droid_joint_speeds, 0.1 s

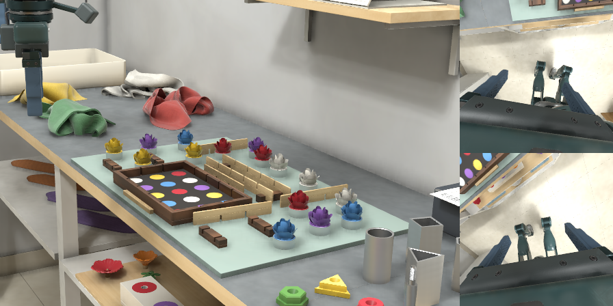R joints 132 27 -101 93 -53 97 -115, 406 -92 250, 0 0 -100, 0 -100 0, 110. L joints -15 136 49 103 140 -100 44, 342 238 307, 0 0 -100, 0 -100 0, 110. Torso joints 249. Base. Camera 443 -1277 514, 21 93 -29, 98 -22 2

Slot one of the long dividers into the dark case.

[0.00, 0.00, 0.00, 0.00, 0.00, 0.00, 0.00, 0.00, 0.00, 0.00, 0.00, 0.00, 0.00, 0.00, 0.00, 0.00, 0.000, 0.000, 0.000, 0.00]
